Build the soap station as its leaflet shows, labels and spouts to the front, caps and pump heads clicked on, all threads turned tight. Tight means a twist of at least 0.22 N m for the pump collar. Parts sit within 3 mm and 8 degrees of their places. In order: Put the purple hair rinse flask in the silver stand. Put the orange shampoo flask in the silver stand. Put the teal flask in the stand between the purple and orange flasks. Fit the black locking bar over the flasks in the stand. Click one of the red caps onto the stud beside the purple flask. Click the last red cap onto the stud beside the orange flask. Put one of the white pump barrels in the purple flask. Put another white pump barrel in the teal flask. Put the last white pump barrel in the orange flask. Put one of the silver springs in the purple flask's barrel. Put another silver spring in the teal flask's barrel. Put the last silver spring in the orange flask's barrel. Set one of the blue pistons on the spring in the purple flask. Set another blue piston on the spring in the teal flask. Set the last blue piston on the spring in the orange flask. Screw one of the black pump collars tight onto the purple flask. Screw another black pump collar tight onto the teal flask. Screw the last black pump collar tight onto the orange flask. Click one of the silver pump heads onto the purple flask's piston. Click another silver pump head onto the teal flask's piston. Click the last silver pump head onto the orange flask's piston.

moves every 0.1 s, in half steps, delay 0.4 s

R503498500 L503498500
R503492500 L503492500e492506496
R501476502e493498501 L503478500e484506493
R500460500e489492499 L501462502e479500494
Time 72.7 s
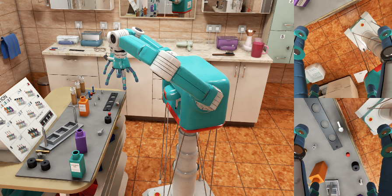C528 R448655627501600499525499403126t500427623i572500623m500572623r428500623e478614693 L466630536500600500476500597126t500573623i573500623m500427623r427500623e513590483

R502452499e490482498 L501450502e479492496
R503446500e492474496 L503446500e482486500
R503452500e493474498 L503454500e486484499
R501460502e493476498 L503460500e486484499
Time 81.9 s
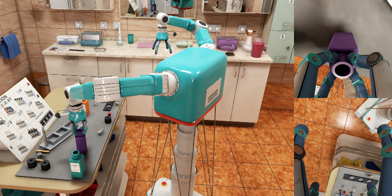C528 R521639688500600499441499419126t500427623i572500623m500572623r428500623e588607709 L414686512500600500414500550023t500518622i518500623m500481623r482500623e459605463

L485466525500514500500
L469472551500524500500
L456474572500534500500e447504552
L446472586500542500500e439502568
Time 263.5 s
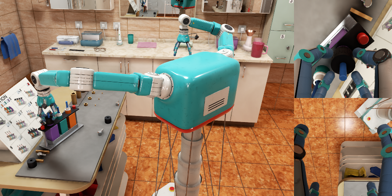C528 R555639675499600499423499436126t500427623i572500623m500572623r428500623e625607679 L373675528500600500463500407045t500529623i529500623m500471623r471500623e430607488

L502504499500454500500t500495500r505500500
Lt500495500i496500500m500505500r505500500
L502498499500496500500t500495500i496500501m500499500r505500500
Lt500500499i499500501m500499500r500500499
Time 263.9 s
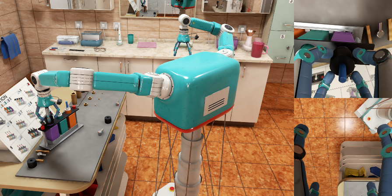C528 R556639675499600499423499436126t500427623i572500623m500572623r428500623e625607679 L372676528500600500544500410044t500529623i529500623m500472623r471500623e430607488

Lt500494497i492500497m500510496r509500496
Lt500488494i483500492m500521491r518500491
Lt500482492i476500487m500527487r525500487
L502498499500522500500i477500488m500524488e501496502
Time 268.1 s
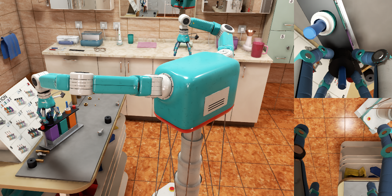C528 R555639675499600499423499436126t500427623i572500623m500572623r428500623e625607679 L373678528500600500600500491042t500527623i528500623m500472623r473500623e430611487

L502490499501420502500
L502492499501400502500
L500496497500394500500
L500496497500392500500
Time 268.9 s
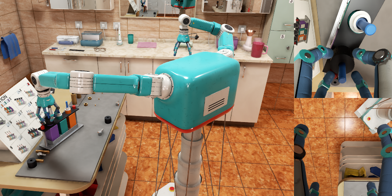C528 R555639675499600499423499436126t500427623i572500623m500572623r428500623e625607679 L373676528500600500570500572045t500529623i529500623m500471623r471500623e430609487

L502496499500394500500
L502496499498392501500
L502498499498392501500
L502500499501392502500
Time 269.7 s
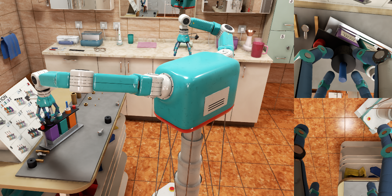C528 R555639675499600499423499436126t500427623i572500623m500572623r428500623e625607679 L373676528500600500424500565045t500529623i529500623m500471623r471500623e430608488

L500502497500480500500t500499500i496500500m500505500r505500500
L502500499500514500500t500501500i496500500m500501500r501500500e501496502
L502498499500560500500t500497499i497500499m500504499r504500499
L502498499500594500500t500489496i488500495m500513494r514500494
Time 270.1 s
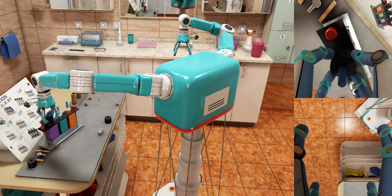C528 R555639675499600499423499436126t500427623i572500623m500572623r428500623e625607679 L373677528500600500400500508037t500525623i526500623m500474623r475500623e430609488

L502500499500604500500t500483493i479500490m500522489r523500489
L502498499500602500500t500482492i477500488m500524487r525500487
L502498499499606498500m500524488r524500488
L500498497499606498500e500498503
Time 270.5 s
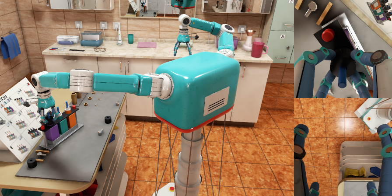C528 R556639675499600499423499436126t500427623i572500623m500572623r428500623e625607679 L373678529500600500405500532036t500525623i525500623m500476623r476500624e430609488

L502498499500604500500
L502498499502604499500i478500489
L500498497502604499500
L502498499500604500500
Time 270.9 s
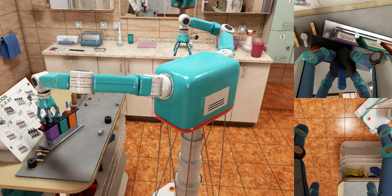C528 R555639675499600499423499436126t500427623i572500623m500572623r428500623e625607679 L373678528500600500456500590033t500523623i523500622m500477622r477500623e430610488

L502498499500604500500
L502498499499604498500
L502498499499606498500
L502498499500604500500e500494503
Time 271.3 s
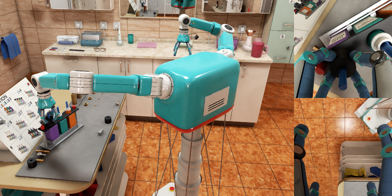C528 R555639675499600499423499436126t500427623i572500623m500572623r428500623e625607679 L372678528500600501531499595033t500523623i523500622m500477622r477500623e430610488

L502498499500606500500
L502498499500588500500
L502498499500546500500
hold
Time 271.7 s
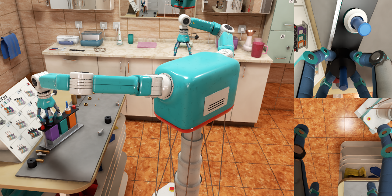C528 R555639675499600499423499436126t500427623i572500623m500572623r428500623e625607679 L373678528500600500589500546033t500523623i523500622m500477622r477500623e430610487

hold
Lt500487494i481501492m500519492r518501492
Lt500495498i492500497m500508497r507500497
Lt500501500i501500500m500499500r499500500
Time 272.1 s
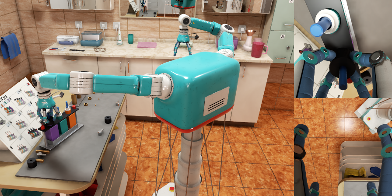C528 R555639675499600499423499436126t500427623i572500623m500572623r428500623e625607679 L372678528500600500600500500032t500523623i524500622m500477622r478500623e430610487

Lt500502500i502500500m500498500r498500500
Lt500503500i503500500m500497500r497500500
Lt500504500i503500500m500497500r496500500
Lt500504500i505500500m500496500r495500500
Lt500503500i503500500
Lt500502500r497500500
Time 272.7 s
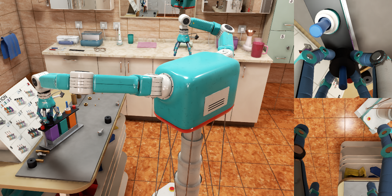C528 R555639675499600499423499436126t500427623i572500623m500572623r428500623e625607679 L373678528500600500600500499036t500525623i526500623m500475623r476500623e430610487

hold
L502496499
L502482499
L502464499
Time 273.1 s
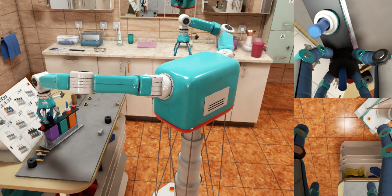C528 R555639675499600499423499436126t500427623i572500623m500572623r428500623e625607679 L373678528500600500600500498044t500529623i530500623m500471623r472500623e430610487

L500440500
L499418498500498500500t500502500i502500500m500498500r498500500
L497414487499482498500
L494428474500462500500t500502500m500498500
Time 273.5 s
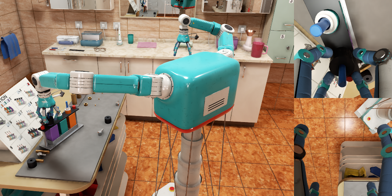C528 R555639675499600499423499436126t500427623i572500623m500572623r428500623e625607679 L373676528500600500600500498046t500530623i530500623m500470623r470500623e430609487

L490478456500434500500
L485530440500410500500
L481558433500398500500
L482562434501398502500
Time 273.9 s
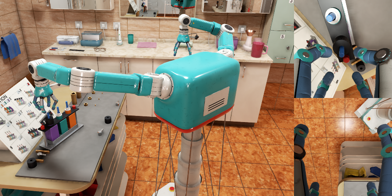C528 R556639675499600499423499436126t500427623i572500623m500572623r428500623e625607679 L372660527500600500600500507049t500531623i532500623m500469623r469500623e431606486

L483562431500396503500
L484560430498396501500
L484560433500398500500
L482560434501398502500e494516505
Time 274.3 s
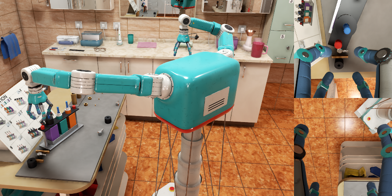C528 R555639675499600499423499436126t500427623i572500623m500572623r428500623e625607679 L369667514500600500573500568051t500532623i532500623m500468623r468500623e433607483

L482560434500398503500
L484560436500398503500
L487564443498414501500
L489564458498436501500
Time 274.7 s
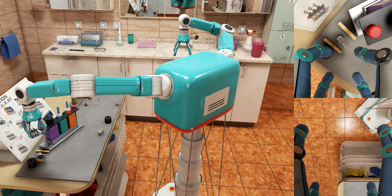C528 R555639675499600499423499436126t500427623i572500623m500572623r428500623e625607679 L365681500501600500504500600051t500532623i532500623m500468623r468500623e433611481

L495556475500462500500
L500540490
L500522497
hold
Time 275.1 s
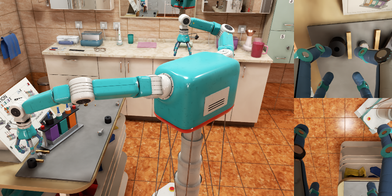C528 R555639675499600499423499436126t500427623i572500623m500572623r428500623e626607679 L361695487500600500439500579051t500532623i532500623m500468623r468500623e430617484

hold
hold
L500506500
L500516500
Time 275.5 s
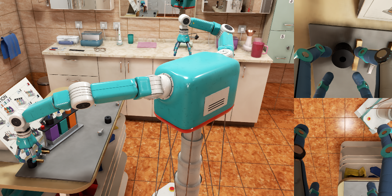C528 R555639675499600499423499436126t500427623i572500623m500572623r428500623e625607679 L361703485500600500431500572051t500532623i532500623m500468623r468500623e428624486

L502522499
L500520497t500496500i497500500m500504500r504500500
L500510497t500495500i496500500m500505500r505500500
L500502500m500505500
Lt500495500i496500500m500505500r505500500
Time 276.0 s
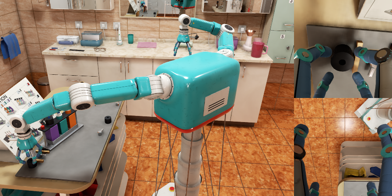C528 R555639675499600499423499436126t500427623i572500623m500572623r428500623e625607679 L361706485500600500431500572051t500532623i532500623m500468623r468500623e428625487

Lt500495500i496500500m500505500r505500500
Lt500495500i496500500m500505500r505500500
Lt500495500i496500500m500505500r505500500
Lt500501500i496500501m500500499r501500500
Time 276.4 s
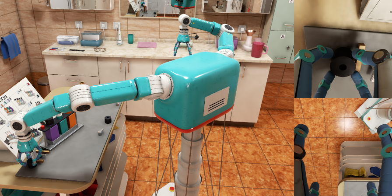C528 R555639675499600499423499436126t500427623i572500623m500572623r428500623e625607679 L361708485500600500431500572042t500527623i529500623m500472623r472500623e427628488

Lt500497498i497500499m500505498r504500498
L500496500t500491496i489500496m500513495r512500495
L500480500500498500500t500485494i483500492m500520492r520500491
L501460502500496500500t500488496i486500494m500517494r516500494
L506434511500484500500t500489496r515500494
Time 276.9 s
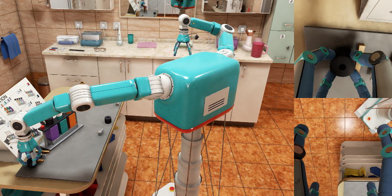C528 R556639675499600499423499436126t500427623i572500623m500572623r428500623e625607679 L361708485500600500431500572036t500524624i525500624m500475624r476500624e427628488

L510414525500466500500
L517408546500440500500m500516493
L524412563500418500500
L526416572501406502500t500488495i484500493m500518492r517500493
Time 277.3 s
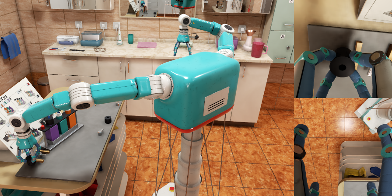C528 R555639675499600499423499436126t500427623i572500623m500572623r428500623e625607679 L361702485500600500429500570033t500523623i524500623m500476623r477500623e428625487

L525418575501402502500t500486494i482500492m500520491r519500491
L526418577500400500500t500485493i480500491m500522490r521500490
L528416578500396500500
L529412580500392500500
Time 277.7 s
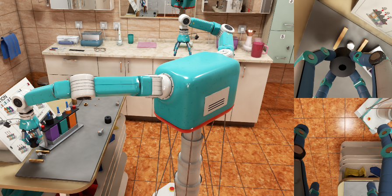C528 R555639675499600499423499436126t500427623i572500623m500572623r428500623e625607679 L365683497500600500404500529033t500523623i524500623m500476623r477500623e432612482

L529412582500390500500m500522489e496474524
L529412582500392500500
L528410585500390500500
L530432581502390499500
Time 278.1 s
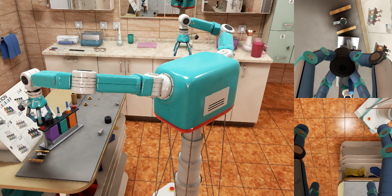C528 R555639675499600499423499436126t500427623i572500623m500572623r428500623e625607679 L370665514499600500411499454033t500522623i524500623m500477623r478500623e434606481

L529464580503394500500
L524508563501414502500
L512558534500452500500
L505576512500480500500
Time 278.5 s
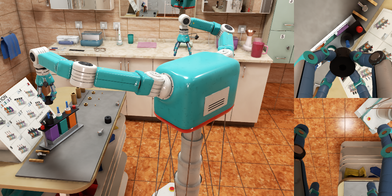C528 R556639675499600499423499436126t500427623i572500623m500572623r428500623e625607679 L376647532500600500472500404032t500523623i524500623m500477623r478500623e433601487

L502562499t500487495i483500493m500519492r518500492
L502536499t500489495i485500493m500516493r515500493
L502512499t500490496i486500494m500515494r514500494
hold
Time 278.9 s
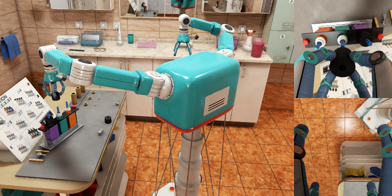C528 R556639675499600499423499436126t500427623i572500623m500572623r428500623e625607679 L380653543500600499523500403032t500523623i524500623m500477623r478500623e431601492

hold
L500512497
L500528497
L500534497
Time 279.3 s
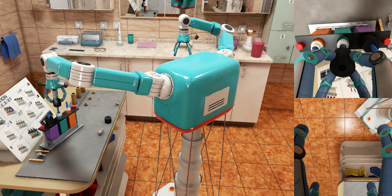C528 R556639675499600499423499436126t500427623i572500623m500572623r428500623e625607679 L380660543500600500524500403033t500523623i524500623m500476623r477500623e430603492

L502532499
L503522497
L502512499e500498503
L500514497e499494506
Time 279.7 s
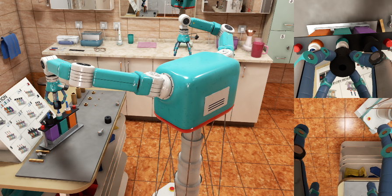C528 R556639675499600499423499436126t500427623i572500623m500572623r428500623e625607679 L380664543500600500524500403033t500523623i524500623m500476623r477500623e430604492

L500516500e498502504
L502510499
hold
hold
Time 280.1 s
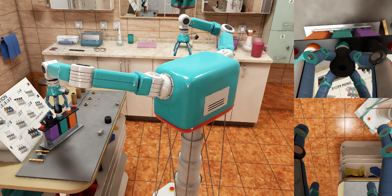C528 R555639675499600499423499436126t500427623i572500623m500572623r428500623e625607679 L380669543500600500524500403033t500523623i524500623m500476623r477500623e430604492

hold
L502504499
L502508499
L502508499
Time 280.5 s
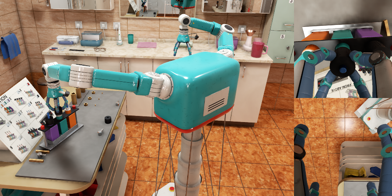C528 R555639675499600499423499436126t500427623i572500623m500572623r428500623e625607679 L380671543500600500524500403033t500523623i524500623m500476623r477500623e430605492

L502506499
L500510500
L500512500
Lt500487495i484501493m499517493r516501493
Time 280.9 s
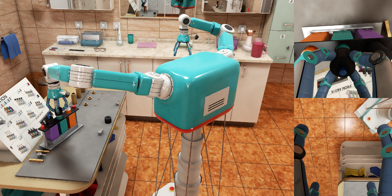C528 R555639675499600499423499436126t500427623i572500623m500572623r428500623e625607679 L380673543500600500524500403033t500523623i524500623m500476623r477500623e429605492

L500504497t500489495i486501494m499515494r514501494
Lm499515494
Lm499515494
Li486501494
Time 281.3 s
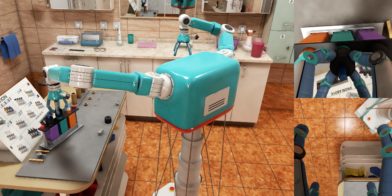C528 R556639675499600499423499436126t500427623i572500623m500572623r428500623e625607679 L380675543500600500524500403033t500523623i524500623m500476623r477500623e429606492

hold
L500498500t500488495i484501493m499517493r516501493
L502502499i484501493r517501493
L502504499500526500500i484501493r517501493
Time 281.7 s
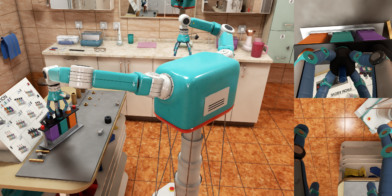C528 R556639675499600499423499436126t500427623i572500623m500572623r428500623e625607679 L380675543500600500524500403033t500523623i524500623m500476623r477500623e429606492

L500500500500572500500i484501493r517501493
L500500500499602498500t500486494i482501491m499520491r519501491
L502500499499612498500t500484493i479501490m499522490r522501490
L502500499499614498500t500486494i482501492m499520491r519501491
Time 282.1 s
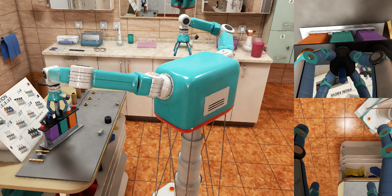C528 R556639675499600499423499436126t500427623i572500623m500572623r428500623e625607679 L380676543500600500522500402033t500523623i524500622m500476623r477500623e429606493

L502500499499614498500t500484493i480501491m499522490r522501490
L502500499500614500500t500483492i478501489m499524488r524501488e500498500
L502500499500612500500m499524488r524501488
L503500500499614498500m499524488r523501488
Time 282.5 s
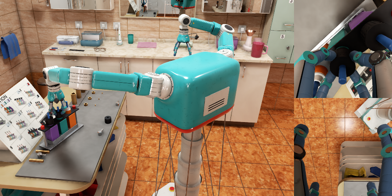C528 R555639675499600499423499436126t500427623i572500623m500572623r428500623e625607679 L380676543500600500450500414033t500523623i523500622m500477623r477500623e429607492

L503500500499614498500t500488495i484501493m499517493r516501493
L502500499499614498500t500486494i482501492m499520492r519501492
L503500497500612500500t500484493i480501490m499522490r521501490
L502500499500614500500t500483491i477501488m499524487r523501488
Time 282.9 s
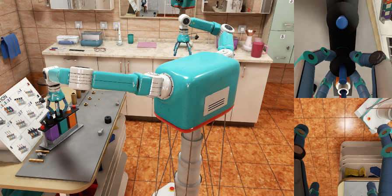C528 R556639675499600499423499436126t500427623i572500623m500572623r428500623e625607679 L380676543499600500402499481032t500523623i523500622m500477623r478500623e429607492

L502500499499614498500i477501488m499524487r523501488e501496502
L502500499499614498500t500483492i477501489m499524488
L502500499499614498500m499524488r523501488
L503500497499612498500t500485493i480501490m499522490r521501490
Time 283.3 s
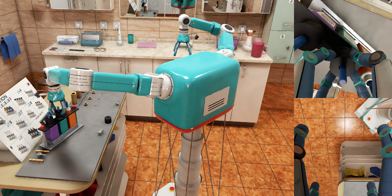C528 R556639675499600499423499436126t500427623i572500623m500572623r428500623e625607679 L380676543499600500421499562033t500523623i524500622m500477623r477500623e429608492

L503500497500614500500t500483492i477501488m499524488r523501488
L502500499502614499500i477501488m499524488r523501488
L500500497500614497500i477501488m499524488r523501488
L500500497499614498500i477501488m499524488r523501488
